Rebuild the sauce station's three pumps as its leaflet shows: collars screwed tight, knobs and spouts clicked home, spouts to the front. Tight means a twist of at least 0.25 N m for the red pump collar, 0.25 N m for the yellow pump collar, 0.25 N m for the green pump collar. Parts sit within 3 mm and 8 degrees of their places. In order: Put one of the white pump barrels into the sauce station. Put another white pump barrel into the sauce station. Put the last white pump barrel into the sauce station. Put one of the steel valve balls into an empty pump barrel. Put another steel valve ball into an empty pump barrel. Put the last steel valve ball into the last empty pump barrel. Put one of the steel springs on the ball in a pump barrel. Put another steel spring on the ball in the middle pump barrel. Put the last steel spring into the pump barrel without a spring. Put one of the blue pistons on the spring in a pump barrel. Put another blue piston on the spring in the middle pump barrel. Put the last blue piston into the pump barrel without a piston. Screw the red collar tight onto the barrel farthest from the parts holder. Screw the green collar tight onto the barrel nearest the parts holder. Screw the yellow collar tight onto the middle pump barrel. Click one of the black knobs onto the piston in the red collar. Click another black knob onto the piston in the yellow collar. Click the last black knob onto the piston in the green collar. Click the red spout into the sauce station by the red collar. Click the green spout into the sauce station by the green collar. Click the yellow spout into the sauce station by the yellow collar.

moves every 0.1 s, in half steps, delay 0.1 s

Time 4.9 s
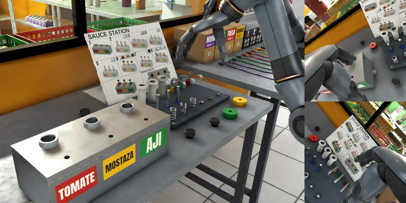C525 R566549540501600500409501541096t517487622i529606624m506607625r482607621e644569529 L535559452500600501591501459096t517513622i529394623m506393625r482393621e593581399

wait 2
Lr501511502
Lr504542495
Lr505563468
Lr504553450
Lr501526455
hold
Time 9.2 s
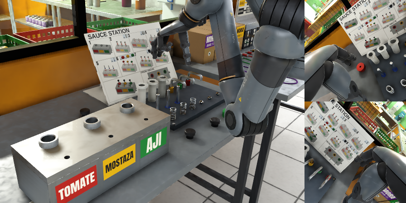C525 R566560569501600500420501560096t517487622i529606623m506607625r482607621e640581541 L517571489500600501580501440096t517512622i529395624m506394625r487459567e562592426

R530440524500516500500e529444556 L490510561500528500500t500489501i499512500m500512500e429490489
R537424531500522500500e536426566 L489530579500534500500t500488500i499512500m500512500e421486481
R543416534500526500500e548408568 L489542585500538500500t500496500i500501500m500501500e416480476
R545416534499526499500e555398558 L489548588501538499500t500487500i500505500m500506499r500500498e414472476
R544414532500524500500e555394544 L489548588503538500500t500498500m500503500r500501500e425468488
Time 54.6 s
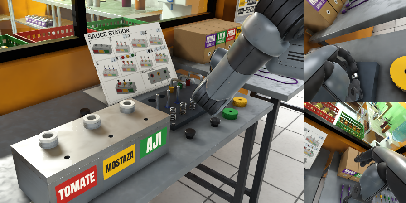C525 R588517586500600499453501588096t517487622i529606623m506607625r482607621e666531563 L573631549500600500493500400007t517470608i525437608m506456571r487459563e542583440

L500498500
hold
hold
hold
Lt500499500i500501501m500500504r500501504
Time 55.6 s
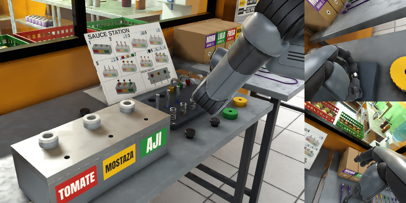C525 R588517586500600499453501588096t517487622i529606623m506607625r482607621e666531563 L573631549500600500493500400003t517468608i525440609m506456575r487460567e542583440

L487462493500498500500t500500499m500500497
L463448478500496500500t501498499i500502499r500500497
L439444462500496500500m500500498e453494462
L423448452500496500500r500499498e446492452
L415456450500496500500t500498500m500500499
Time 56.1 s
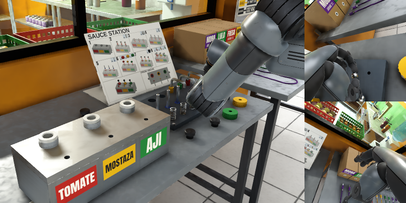C525 R588517586500600499453501588096t517487622i529606623m506607625r482607621e666531563 L566621544500600500496500400004t517469607i525440609m506456572r487460564e536582435

L412460447499494499500
L412462447499494499500
L411462445499494501500
L411462445499496501500
L411462445500496500500
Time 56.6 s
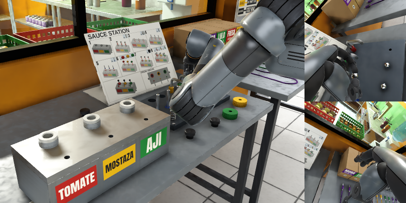C525 R588517586500600499453501588096t517487622i529606623m506607625r482607621e666531563 L542609530500600501501501400004t517469607i525440609m506456571r487459563e524579419

L411462445500494500500
L413464445497494500500
L416464442497496500500
L416466440500496500500
L416470437500494500500
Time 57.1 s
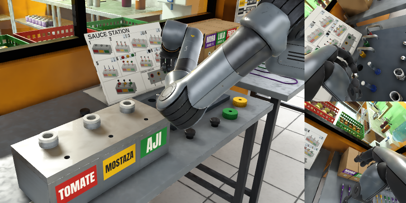C525 R588517586500600499453501588096t517487622i529606623m506607625r482607621e666531563 L518599515500600500505500400004t517469607i525440609m506456571r487459563e516573404

L418472433500494500500
L420472430497494500500
L422474428497494500500
L423478427500496500500
L426482424500496500500
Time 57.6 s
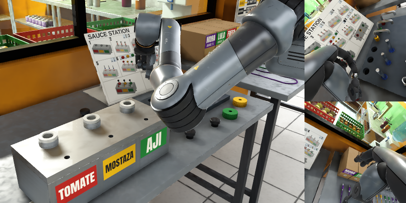C525 R588517586500600499453501588096t517487622i529606623m506607625r482607621e666531563 L496592497500600500511500401004t517469608i525440609m506456571r487459563e513565387

L427484420500494500500
L430486417500494500500
L433488414499494501500
L436490414
L437492413499496499500
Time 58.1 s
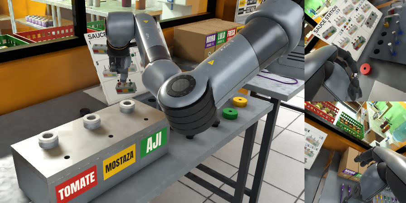C525 R588517586500600499453501588096t517487622i529606623m506607625r482607621e666531563 L477588475500600501516501401004t517469608i525440609m506456571r487459563e515556371

L440496410499494499500
L443498407500494500500
L444498406500494500500
L444500406497494500500
L446500407497496500500
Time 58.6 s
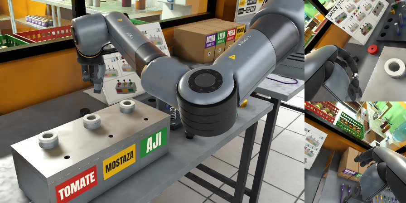C525 R588517586500600499453501588096t517487622i529606623m506607625r482607621e666531563 L460586450500600501520501402004t517469608i525440609m506456571r487459563e521550360

L446500407500496500500
L446502407500494500500
L446502407497494500500
L446500407497494500500
L450498414
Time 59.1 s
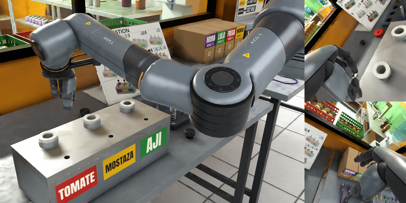C525 R588517586500600499453501588096t517487622i529606623m506607625r482607621e666531563 L445587425500600500525500403004t517469608i525440609m506456571r487459563e524547355

L461500434500496500500
L474500455
L489500477
hold
hold
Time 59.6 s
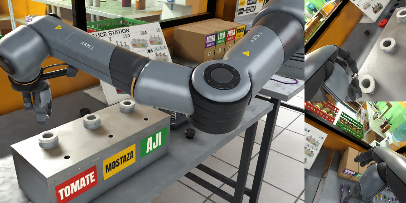C525 R588517586500600499453501588096t517487622i529606623m506607625r482607621e666531563 L436587409500600501528500404004t517469608i525440609m506456571r487459563e523546356

hold
L500512500
L501524499
L501534499e504504499
L503538497e504506499
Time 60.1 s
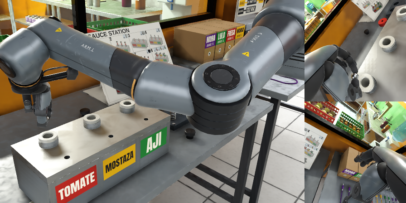C525 R588517586500600499453501588096t517487622i529606623m506607625r482607621e666531563 L436589409500600500528500404004t517469608i525440609m506456571r487459563e524547356

L503534497
L501526499
L500512500
hold
hold
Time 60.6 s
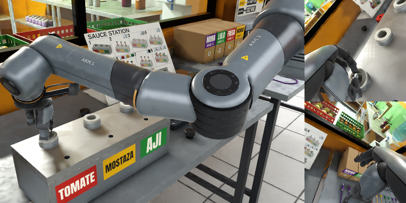C525 R588517586501600499453501588096t517487622i529606623m506607625r482607621e666531563 L437597408500600500528500404004t517469608i525440609m506456571r487459563e524549356

Li500501500
Lt500499500
Lt500501500i500499500
Lt500502500i500499500
Lt500503500i500498500
Lt500503500i500497500
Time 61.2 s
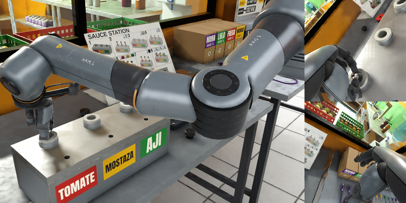C525 R588517586501600499453501588096t517487622i529606623m506607625r482607621e666531563 L437597408500600500528500404005t517469608i525440609m506456571r487459563e524549356

Lt500506500i501493500m500500502r500500502
Lt500504500m500500503r500501503
hold
Lm500500502
Lr500500501
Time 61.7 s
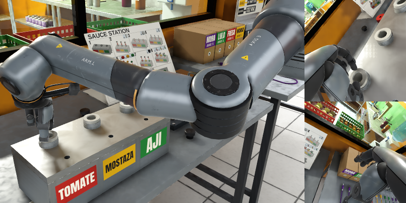C525 R588517586501600499453501588096t517487622i529606623m506607625r482607621e666531563 L437597408500600500528500404014t517475608i526433609m506456574r487460565e524549356

L501498501
L501496504
L506484511
L511470523500502500500
L527472549500504500500
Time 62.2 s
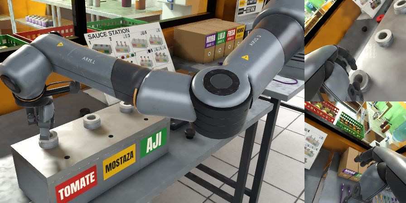C525 R588517586501600499453501588096t517487622i529606623m506607625r482607621e666531563 L437595410500600500528500404014t517475608i526432609m506457575r487460566e524548356

L543482579500506500500
L551494593500506500500
L553500597500506500500
L553504597500506500500
L553504597501506499500
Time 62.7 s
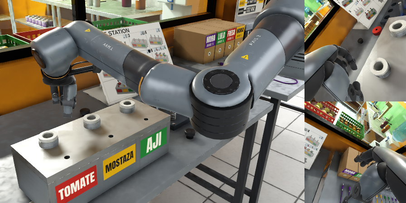C525 R588517586501600500453501588096t517487622i529606623m506607625r482607621e666531563 L447591427500600500524500403014t517475608i526432609m506457575r487460566e524549356

L554504596501506499500
L554504596
L557506596501506501500
L558506594501506501500
L560506590500506500500
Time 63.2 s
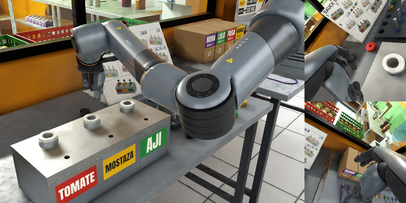C525 R588517586501600500453501588096t517487622i529606623m506607625r482607621e666531563 L463592456500600499518499402014t517475608i526432609m506457575r487460566e520553363

L561508589500506500500
L565510587501506499500
L571512585503506500500
L574514582501506501500
L577514579500506500500
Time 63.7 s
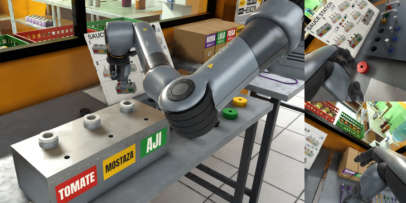C525 R588517586501600500453501588096t517487622i529606623m506607625r482607621e666531563 L481595480500600500512499401014t517475608i526432609m506457575r487460566e516560375

L578516575500506500500
L580518573503506500500
L582518570503506500500
L585518567500506500500
L589520563500506500500
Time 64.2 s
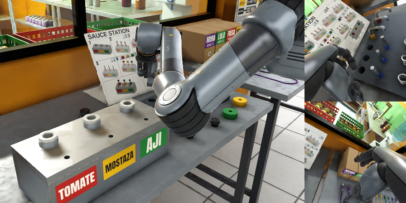C525 R588517586501600500453501588096t517487622i529606623m506607625r482607621e666531563 L502599501500600500507500400014t517475608i526432609m506457575r487460566e515569389

L591522562500506500500
L591522559500506500500
L591524556501506499500
L592524555503506500500
L592524555501506501500
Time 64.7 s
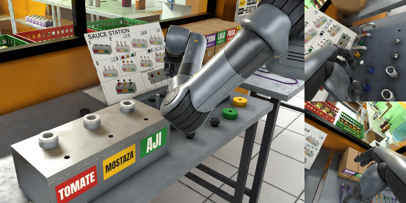C525 R588517586501600500453501588096t517487622i529606623m506607625r482607621e666531563 L527605517500600499501499400014t517475608i526432609m506457575r487460566e519577406

L592524555500506500500
L592524555501506499500
L592524552501506499500
L587520549
L567516538500504500500
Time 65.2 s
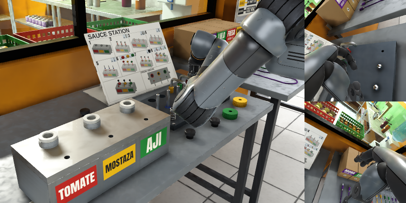C525 R588517586501600500453501588096t517487622i529606623m506607625r482607621e666531563 L552612532500600499495499400014t517475608i526432609m506457575r487460566e528582423

L545510525
L521504513
hold
hold
L499500499
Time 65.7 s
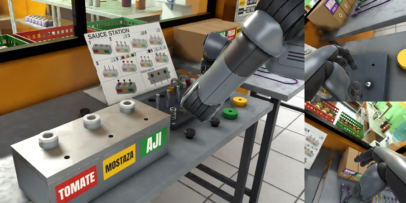C525 R588517586501600499453501588096t517487622i529606623m506607625r482607621e666531563 L563614538500600499494499400014t517475608i526432609m506457575r487460566e533583430

hold
hold
hold
L499500501
hold
hold
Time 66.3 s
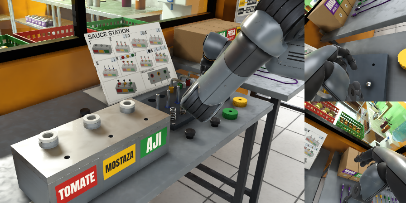C525 R588517586500600499453501588096t517487622i529606623m506607625r482607621e666531563 L562614538500600499494499400014t517475608i526432609m506457575r487460566e533583430

hold
L501514499
L501528499501500501500
L499544499
L500552500
L501554499
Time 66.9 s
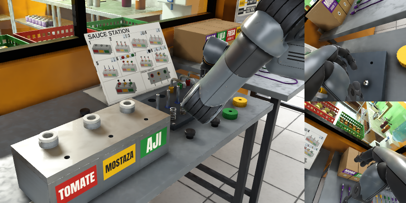C525 R588517586500600499453501588096t517487622i529606623m506607625r482607621e666531563 L562620538500600500494500400014t517475608i526432609m506457575r487460566e534584429

L501546499
L501538499
L501526499
L499514499
hold
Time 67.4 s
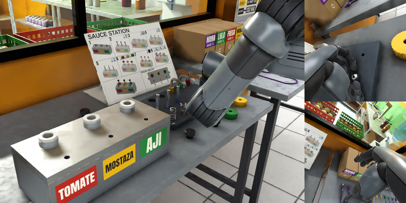C525 R588517586500600499453501588096t517487622i529606623m506607625r482607621e666531563 L563631538500600500494500400014t517475608i526432609m506457575r487460566e536585427

hold
L499504499500500500500t501501500i500499500
Lt501498500i500502500
L497502500t500495500i499504500
L497498500
Li500504501
L500498500i499504500
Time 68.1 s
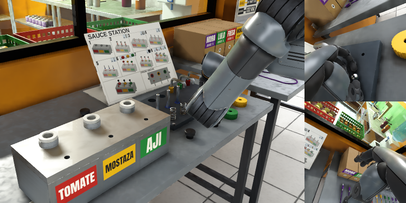C525 R588517586500600499453501588096t517487622i529606623m506607625r482607621e666531563 L563631538500600500493500400009t517472607i526436608m506457575r487460566e536585427

Lt500499500i499505500
Lt500498500i499505500
Lt500497500i499505500
Lt500501500i500500499
Lt501500499i500500499m500500499r500500499
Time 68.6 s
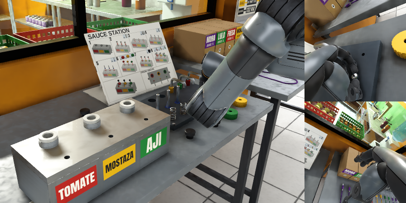C525 R588517586500600499453501588096t517487622i529606623m506607625r482607621e666531563 L563631538500600500494500400004t517470608i525441609m506457575r487460566e536585427

Lm500500498r500500498
Lt501498500i500502500m500500497
Lt500498500r500500498
Lm500500498
hold
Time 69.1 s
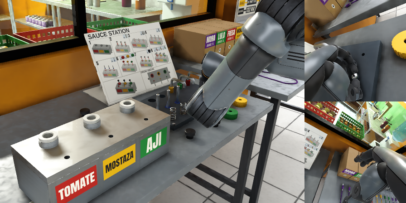C525 R588517586500600499453501588096t517487622i529606623m506607625r482607621e666531563 L563631538500600500494500400005t517470608i525441609m506456572r487460564e536585427

hold
L497480497
L490460493
L467448476500496500500
L446444458500494500500
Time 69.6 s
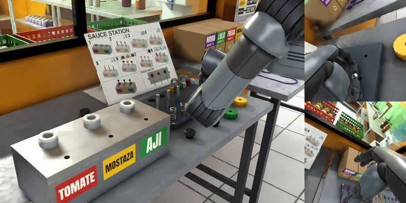C525 R588517586500600499453501588096t517487622i529606623m506607625r482607621e666531563 L562627538500600501494501400005t517470608i525442609m506456571r487460564e535585427

L429450447500494500500
L422458442500494500500
L419462440497492500500
L419462440497492500500
L419464437500494500500
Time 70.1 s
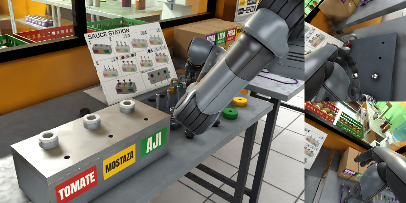C525 R588517586500600499453501588096t517487622i529606623m506607625r482607621e666531563 L543614524500600501500501400005t517470608i525442609m506456571r487460564e526582412

L419466437500494500500
L419464437499492499500
L420466435497492500500
L423468432499494501500e478460434
L425470431500494500500
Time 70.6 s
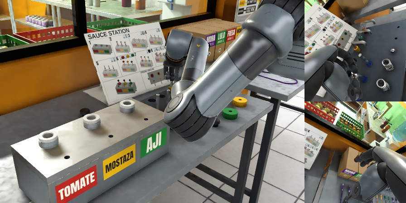C525 R588517586500600499453501588096t517487622i529606623m506607625r482607621e666531563 L521605507500600501507501400005t517470608i525441609m506456571r487460564e519575394

L426470430500494500500
L426474427499494499500
L428474425499492499500
L429476424497492500500
L432478421499494501500
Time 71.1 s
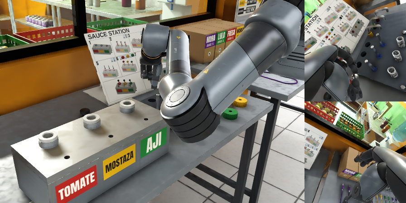C525 R588517586500600499453501588096t517487622i529606623m506607625r482607621e666531563 L501597487500600501513501401005t517470608i525441609m506456571r487460564e517563375

L433482420500494500500
L435484418500494500500
L436484417499492499500
L436486414497492500500
L437486415499494501500
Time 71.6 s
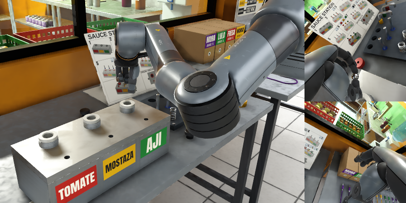C525 R588517586500600499453501588096t517487622i529606623m506607625r482607621e666531563 L483592465500600501519500402005t517470608i525441609m506456571r487460564e522550359

L437486415500494500500
L437486415499494499500
L439488417499492499500
L443488421
L457492438499496501500
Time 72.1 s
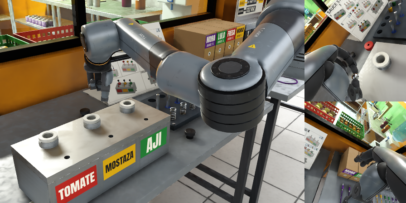C525 R588517586500600499453501588096t517487622i529606623m506607625r482607621e666531563 L466588442500600501525500403005t517470608i525442609m506456571r487460564e528543351

L472494461499496501500
L486496480
hold
hold
hold
